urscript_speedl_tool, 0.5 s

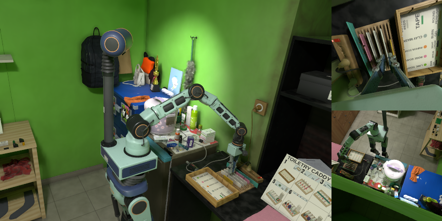R 482 888 1286, -1 100 0, -82 -1 -57, 12. Base. Camera 920, 3 38 93, 100 -8 0

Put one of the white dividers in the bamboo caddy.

speedl(in_tool([0.008, -0.002, 0.035, 0.00, 0.00, 0.03]), a=5)
rq_move(233)
set_base([0.000, 0.000, 0.000])
